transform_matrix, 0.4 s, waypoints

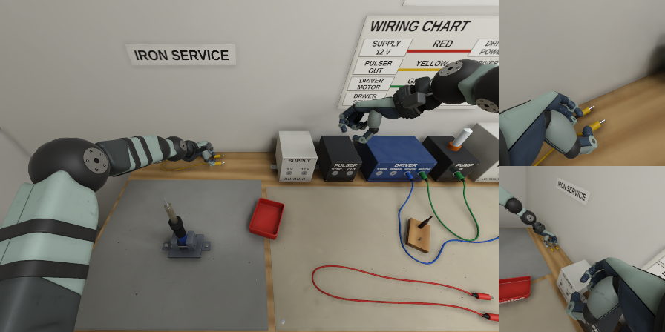R 544 -233 255, -19 39 -90, 90 43 0, 12, tips 14 22 91, 14 57 92, 5 37 62, -9 34 55. L 706 125 29, 7 -49 -87, -99 -13 -1, 11, tips 14 -23 91, 14 -56 92, 6 -37 62, -8 -34 55. Base. Head 0 45. Camera 137 -1 569, 70 0 -71, 0 -100 0
right matrix: -0.385 0.903 -0.189 0.544 0.814 0.429 0.392 -0.233 0.436 -0.003 -0.900 0.255; gripper: 0.012; thumb: 0.014 0.022 0.091; index: 0.014 0.057 0.092; middle: 0.005 0.037 0.062; ring: -0.009 0.034 0.055
left matrix: 0.103 -0.992 0.073 0.706 -0.861 -0.126 -0.493 0.125 0.498 -0.012 -0.867 0.029; gripper: 0.011; thumb: 0.014 -0.023 0.091; index: 0.014 -0.056 0.092; middle: 0.006 -0.037 0.062; ring: -0.008 -0.034 0.055
base: 0.000 0.000 0.000
head: 0.000 0.787

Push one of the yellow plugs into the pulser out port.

right matrix: -0.385 0.903 -0.189 0.543 0.813 0.429 0.393 -0.233 0.436 -0.003 -0.900 0.256; gripper: 0.011; index: 0.014 0.056 0.092
left matrix: 0.102 -0.992 0.076 0.706 -0.860 -0.126 -0.494 0.120 0.499 -0.015 -0.866 -0.002; thumb: 0.013 -0.022 0.090
